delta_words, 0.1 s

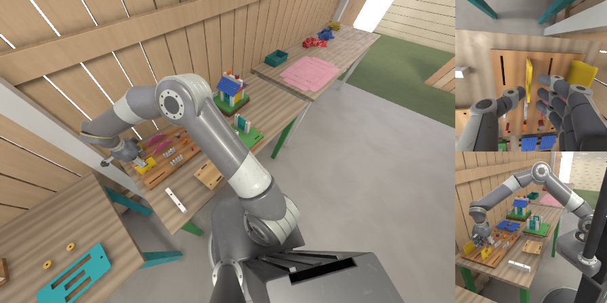R -447 678 383, 0 99 17, -72 -12 68, 22, tips 0 -23 175, 30 21 178, 0 22 178, -30 21 178. Base. Camera 813, 0 84 54, 100 0 0

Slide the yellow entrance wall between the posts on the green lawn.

R right 1 down 16 near 1 close 9t500504500i500495500m500495500r500496500 B500500500
